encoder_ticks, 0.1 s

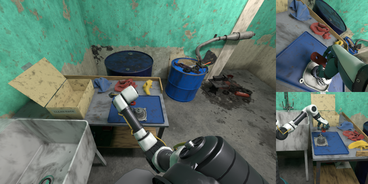R joints 18 9 102 -13 -89 35, 502 -341 895, 1 0 -100, 78 -63 0, 18, tips 17 24 107, 17 68 108, 6 45 63, -10 43 56, -22 41 51. Torso joints 364. Base. Head -39 41. Camera 70 -57 1473, 57 -48 -67, -63 -78 2
2251,2151,3213,1896,1040,2449,18,17,24,107,17,68,108,6,45,63,-10,43,56,-22,41,51,364,0,0,2048,1603,2511

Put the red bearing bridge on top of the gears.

2176,2211,3293,1946,1019,2491,3,18,34,103,19,57,103,6,45,62,-11,43,55,-21,41,52,364,0,0,2048,1604,2511
